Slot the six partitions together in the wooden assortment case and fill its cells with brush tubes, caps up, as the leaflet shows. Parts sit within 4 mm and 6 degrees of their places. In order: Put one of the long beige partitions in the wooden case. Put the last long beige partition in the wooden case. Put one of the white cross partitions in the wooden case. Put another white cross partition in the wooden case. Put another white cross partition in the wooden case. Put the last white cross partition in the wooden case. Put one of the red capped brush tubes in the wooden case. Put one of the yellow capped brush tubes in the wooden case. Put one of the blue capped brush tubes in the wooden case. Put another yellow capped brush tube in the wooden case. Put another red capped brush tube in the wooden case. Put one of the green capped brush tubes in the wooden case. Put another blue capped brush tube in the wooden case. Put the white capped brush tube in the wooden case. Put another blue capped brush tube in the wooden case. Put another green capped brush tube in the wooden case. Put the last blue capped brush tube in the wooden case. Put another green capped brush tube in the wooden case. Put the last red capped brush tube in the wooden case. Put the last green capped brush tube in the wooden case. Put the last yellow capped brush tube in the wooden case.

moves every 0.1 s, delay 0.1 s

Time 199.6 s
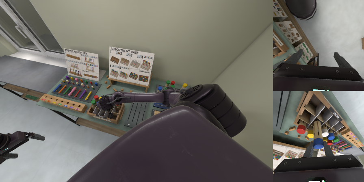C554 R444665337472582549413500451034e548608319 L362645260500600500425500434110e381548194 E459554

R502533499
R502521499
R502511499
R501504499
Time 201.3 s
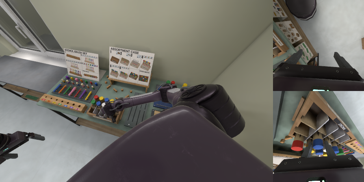C554 R444679337471582549413500450042e546606321 L362645260500600500425500434110e381548194 E459554

R501491500
R502481500
R503468500
R504457501
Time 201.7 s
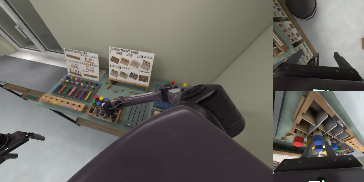C554 R445671337471582549413499450042e548607320 L362645260500600500425500434110e381548194 E459554

R510452504
R518452507
R528458513
R537467518500501500500
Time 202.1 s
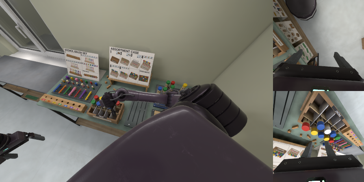C554 R452650340471582549414499450042e556614309 L362645260500600500425500434110e381548194 E459554

R544477521500503500500e516514466
R548486522500505500500e516509470
R551493523500507500500e518505474
R551498523500508499500e519502477
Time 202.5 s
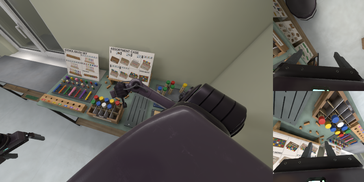C554 R472643350474582550410499456042e564618295 L362645260500600500425500434110e381548194 E459554

R551500523500508499500e518500479
R552500522500509500500e516499481
R552500521500509500500e513499483
R551500521500509500500
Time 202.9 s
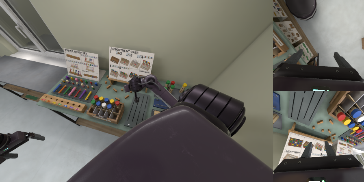C554 R492643359480582553406499466042e570618287 L362645260500600500425500434110e381548194 E459554

R551500520500509500500
R552500520500509499500
R553499519500509499500
R552499518500509500500e511494495
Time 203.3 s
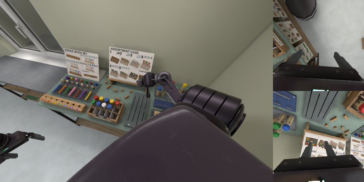C554 R514643369487583555402499479042e574617279 L362645261500600500425500434110e381548194 E459554

R552500517500508500500e515492497
R553499517501508500500e512493497
R553500517500509500500e510495499
R553499516500509499500e509495501
